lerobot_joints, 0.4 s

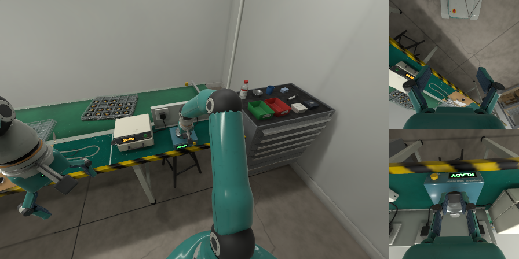R joints 42 26 95 -30 30 23, 439 -581 99, 22 -22 -95, 71 71 0, 28. L joints -45 39 61 -14 95 45, 433 -71 368, 0 0 -100, 0 100 0, 96. Torso joints 494. Camera 101 -72 725, 35 -64 -69, -88 -48 0
{"right_j1.pos": 41.8, "right_j2.pos": 25.8, "right_j3.pos": 95.5, "right_j4.pos": -29.9, "right_j5.pos": 29.9, "right_j6.pos": 23.1, "right_grip.pos": 29, "left_j1.pos": -44.7, "left_j2.pos": 38.6, "left_j3.pos": 61.1, "left_j4.pos": -14.1, "left_j5.pos": 94.5, "left_j6.pos": 45.4, "left_grip.pos": 100, "t1.pos": 493.8}

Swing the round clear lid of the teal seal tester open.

{"right_j1.pos": 40.9, "right_j2.pos": 23.6, "right_j3.pos": 93.2, "right_j4.pos": -27.9, "right_j5.pos": 34.0, "right_j6.pos": 21.5, "right_grip.pos": 26, "left_j1.pos": -44.8, "left_j2.pos": 38.6, "left_j3.pos": 61.3, "left_j4.pos": -14.1, "left_j5.pos": 94.4, "left_j6.pos": 45.5, "left_grip.pos": 100, "t1.pos": 493.9}
